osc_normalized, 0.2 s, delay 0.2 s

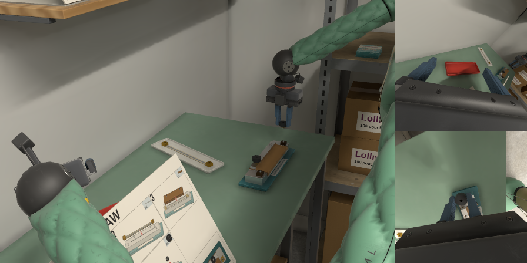R 527 -597 918, 0 0 -100, -100 10 0, 26. L 719 269 1129, 58 -72 -38, -70 -68 22, 110. Base. Camera 116 865 1584, 41 -81 -42, -90 -44 -3

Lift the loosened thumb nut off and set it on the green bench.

[-0.019, -0.114, -0.117, -0.011, 0.004, -0.534, 0.61, 0.000, 0.000, 0.000, 0.000, 0.000, 0.000, -1.00, 0.000, 0.000, 0.000]
